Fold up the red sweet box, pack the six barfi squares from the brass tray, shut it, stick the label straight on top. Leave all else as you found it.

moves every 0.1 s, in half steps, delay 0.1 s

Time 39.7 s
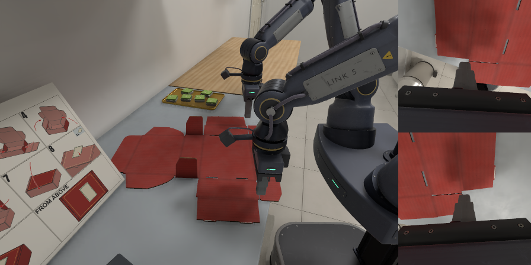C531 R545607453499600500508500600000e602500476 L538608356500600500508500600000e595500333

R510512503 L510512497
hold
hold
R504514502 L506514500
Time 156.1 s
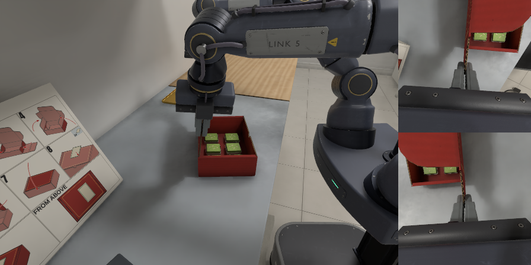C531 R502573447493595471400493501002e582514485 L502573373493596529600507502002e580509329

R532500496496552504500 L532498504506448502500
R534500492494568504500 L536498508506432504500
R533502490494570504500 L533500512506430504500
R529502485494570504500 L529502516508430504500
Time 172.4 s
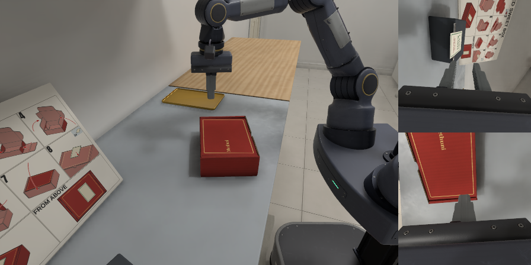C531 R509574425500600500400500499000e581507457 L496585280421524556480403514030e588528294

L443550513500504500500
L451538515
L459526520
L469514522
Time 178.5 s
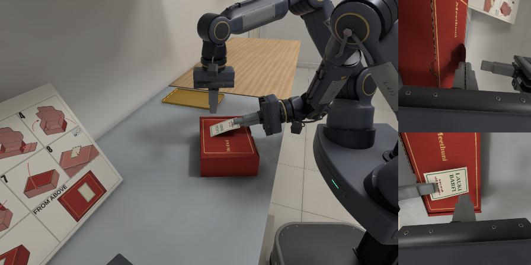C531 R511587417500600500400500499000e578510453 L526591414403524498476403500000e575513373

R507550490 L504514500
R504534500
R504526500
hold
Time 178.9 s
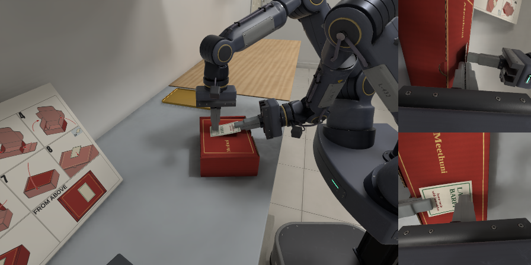C531 R512597415500600500400500499000e576511452 L527594415403524499476403500000e574514374

R502506498
hold
hold
L504500500500500500514
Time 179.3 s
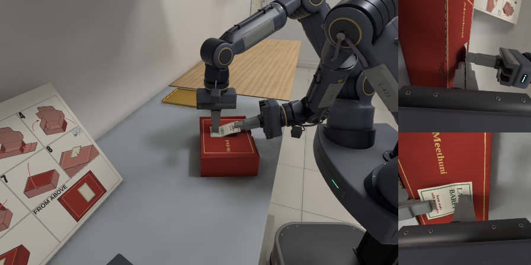C531 R512597415500600500400500499000e576511452 L527594415403524499476403500000e574514374

L504498500500500500513
hold
hold
hold
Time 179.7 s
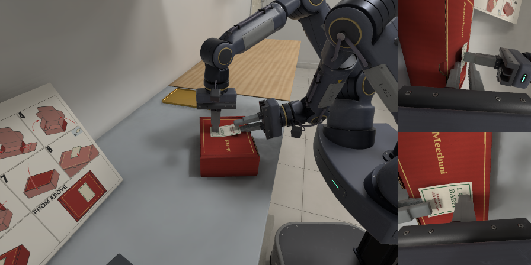C531 R512597415500600500400500499000e576511452 L527594415403524498476403500014e574514374

hold
L512496499
L528492497
L534486492500500500527
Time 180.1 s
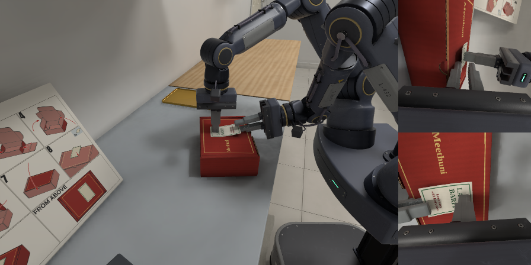C531 R512597415500600500400500499000e576511452 L528593415403524499476403500013e575513375

L527480479
L508470456
L489464435
L476458421
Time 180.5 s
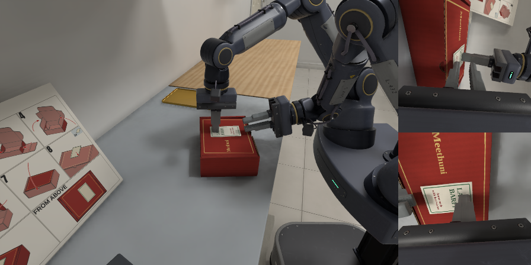C531 R512597415499600500400499499000e576511452 L532589409403524499476403500031e579508367

L471454412
L471452410
L471454412
L477464433
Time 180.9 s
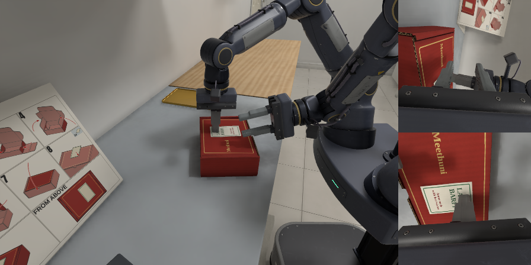C531 R512597415500600500400500499000e576511452 L526580391403524499476403500040e589500346

L490480465
hold
hold
hold
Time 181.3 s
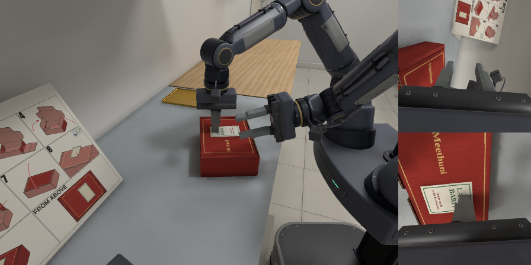C531 R512597415500600500400500499000e576511452 L524576384403524499476403500040e593499341

hold
hold
L500500502
hold
hold
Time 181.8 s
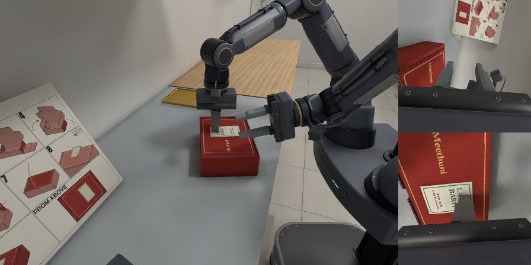C531 R512597415500600500400500499000e576511452 L523576385403524499476403500040e593499341

hold
R502494498
R506484498
R530482500
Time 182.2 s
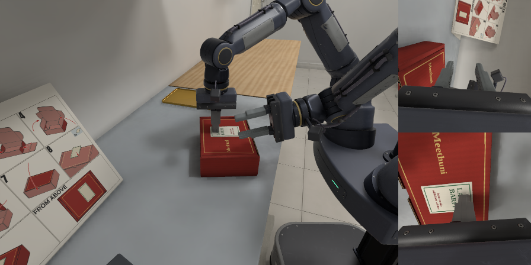C531 R512596415500600500400500499000e576511452 L523577385403524498476403500040e593499341

R554490501
R546506500
R520520501
R502518500
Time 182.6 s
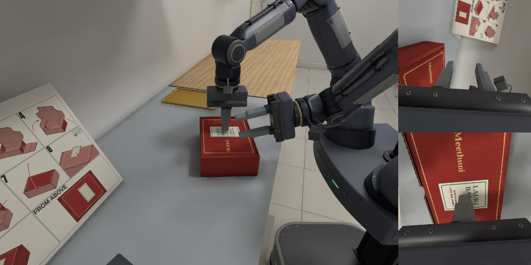C531 R520597415499600500400499499000e580507454 L524576385403524499476403500040e593499341

hold
R502492500
R506482500
R534482500
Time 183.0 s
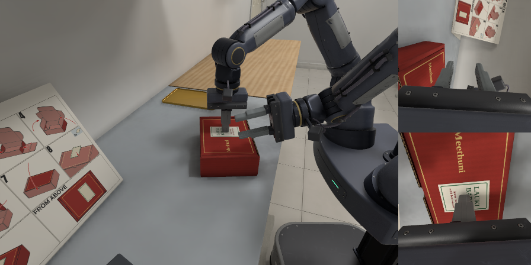C531 R520596415500600500400500499000e581507454 L523577385403524499476403500040e593499341

R558490501
R550508501
R520522501
R502520500
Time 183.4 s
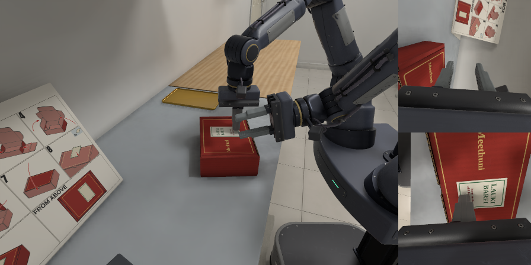C531 R528597415499600500400499499000e585504456 L524576385403524499476403500040e593499341

hold
hold
R502472502
R502440508500500500540
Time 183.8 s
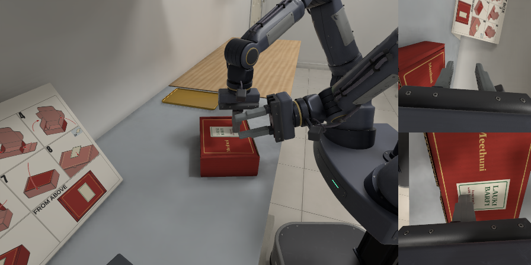C531 R528596415500600500400500499000e586504456 L523577385403524499476403500040e593499341

R504428530500500500540
R507436554500500500540
R508448577500500500540
R509452587500500500540
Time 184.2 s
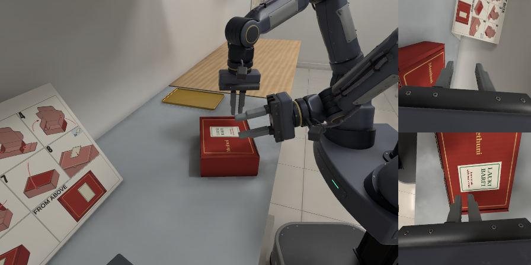C531 R528583425499600500400499499025e593501463 L523576385403524499476403500040e593499341

R511456591500500500535
R511456591
R509456593
R509456593
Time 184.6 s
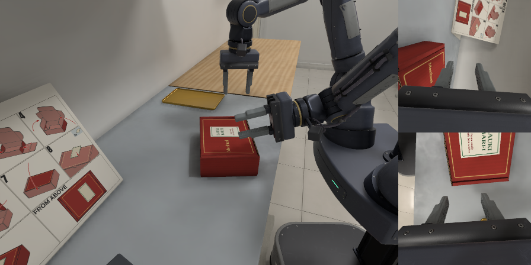C531 R530574444499600499400499499060e602498472 L523576385403524499476403500040e593499341

R509456593
R509458587
R507472554
hold
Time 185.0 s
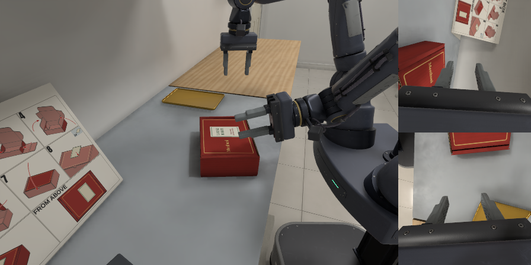C531 R532566460499600499400499499060e608498476 L523576385403524499476403500040e593499341

hold
hold
hold
hold
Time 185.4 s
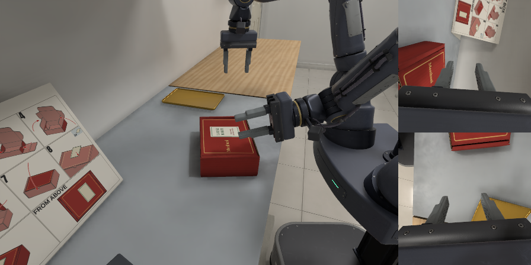C531 R532566460499600500400499499060e608498476 L523576385403524499476403500040e593499341

hold
R502500498
hold
hold
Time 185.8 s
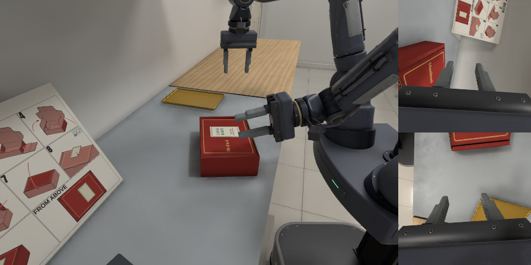C531 R532567460499600500400499499060e608498476 L523576385403524499476403500040e593499341

hold
hold
hold
hold
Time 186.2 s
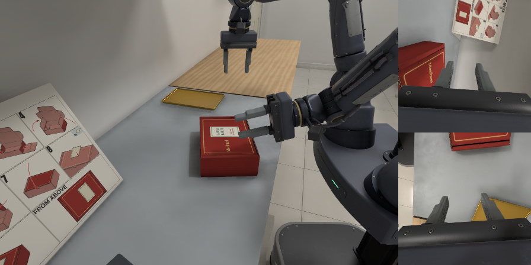C531 R532567460499600500400499499060e608498476 L523576385403524499476403500040e593499341

done
